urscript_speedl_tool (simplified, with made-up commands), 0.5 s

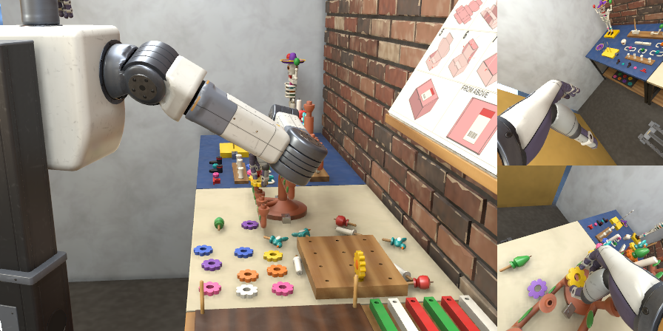R 28 478 1512, 0 100 0, -44 0 90, 23, tips 15 21 124, 14 73 125, 6 45 63, -10 43 56, -22 42 51. L -565 14 1682, 0 100 0, -27 0 -96, 96, tips 15 12 123, 21 -106 124, 4 -106 125, -13 -107 122, -28 -104 102. Base. Camera 601, 0 28 96, 100 1 0

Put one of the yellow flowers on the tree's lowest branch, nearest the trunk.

right: speedl(in_tool([0.000, -0.001, 0.036, 0.01, -0.01, -0.03]), a=5)
right: rq_move(235)
right: set_thumb([0.000, 0.000, 0.000])
right: set_index([0.000, 0.000, 0.000])
right: set_middle([0.000, 0.000, 0.000])
right: set_ring([0.000, 0.000, 0.000])
right: set_little([0.000, 0.000, 0.000])
left: speedl(in_tool([0.000, 0.000, 0.000, 0.00, 0.00, 0.00]), a=5)
left: rq_move(0)
left: set_thumb([0.000, 0.000, 0.000])
left: set_index([0.000, 0.000, 0.000])
left: set_middle([0.000, 0.000, 0.000])
left: set_ring([0.000, 0.000, 0.000])
left: set_little([0.000, 0.000, 0.000])
set_base([0.000, 0.000, 0.000])
